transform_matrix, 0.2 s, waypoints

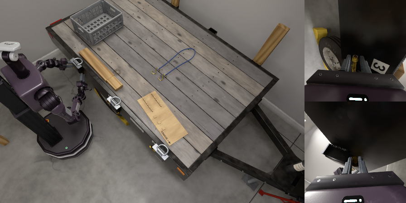R 438 144 634, 64 71 30, 43 -1 -90, 18. L 437 305 638, 80 -18 -57, 58 0 82, 29. Base. Camera 83 -1109 2246, 35 33 -88, 73 -68 4
right matrix: 0.640 0.433 0.635 0.438 -0.702 -0.010 0.713 0.144 0.314 -0.902 0.297 0.634; gripper: 0.018
left matrix: 0.146 0.575 0.805 0.437 0.984 0.002 -0.180 0.305 -0.105 0.818 -0.566 0.638; gripper: 0.029
base: 0.000 0.000 0.000

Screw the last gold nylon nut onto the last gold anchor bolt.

right matrix: 0.641 0.431 0.635 0.439 -0.702 -0.006 0.712 0.144 0.311 -0.902 0.299 0.634; gripper: 0.000
left matrix: 0.147 0.575 0.805 0.437 0.984 0.001 -0.180 0.305 -0.105 0.818 -0.565 0.638; gripper: 0.000
base: 0.000 0.001 0.000
